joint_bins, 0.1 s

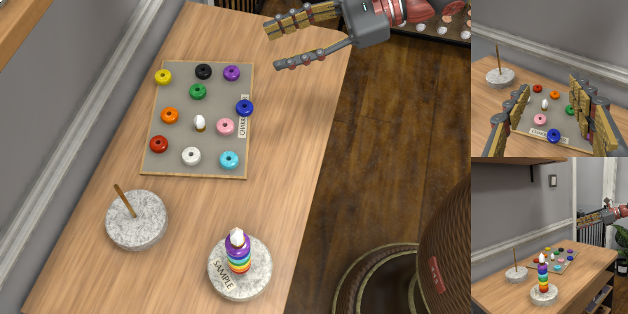R joints 70 20 33 115 104 68 2, 432 -381 248, 95 2 -32, 7 -98 16, 60. Torso joints 252. Camera 538 169 830, -1 -50 -87, -100 9 -4

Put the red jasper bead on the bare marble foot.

117 131 128 123 137 121 128 115 128
